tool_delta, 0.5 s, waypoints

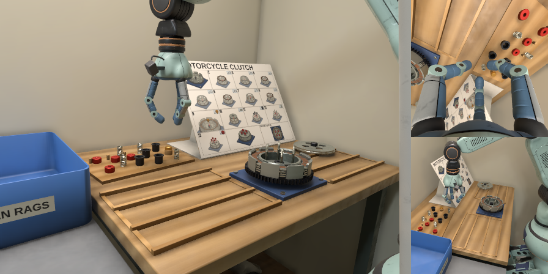R -75 127 686, 1 100 0, -63 0 77, 33, tips 0 -25 145, 21 12 145, -21 12 145. Base. Camera 258, 1 24 97, 100 -4 0

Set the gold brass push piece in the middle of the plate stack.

R445592565500501452504t500499501i502501501m498501501
